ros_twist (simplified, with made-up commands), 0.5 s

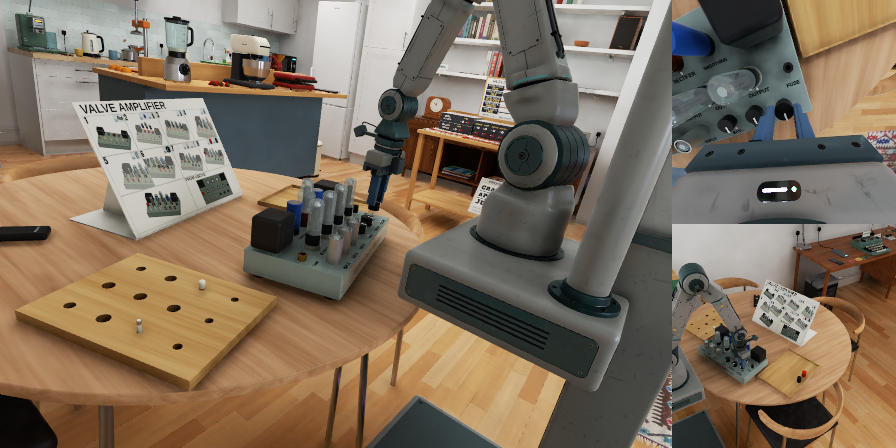R 405 -53 844, 8 0 -100, 7 -100 0, 26. Base. Camera -99 772 1128, 56 -75 -35, -77 -63 13

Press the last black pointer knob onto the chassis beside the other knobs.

twist: {linear: {x: 0.000, y: -0.001, z: -0.021}, angular: {x: 0.00, y: 0.00, z: 0.00}}
gripper: {position: 0.000}
cmd_vel: {linear: {x: 0.000, y: 0.000}, angular: {z: 0.000}}
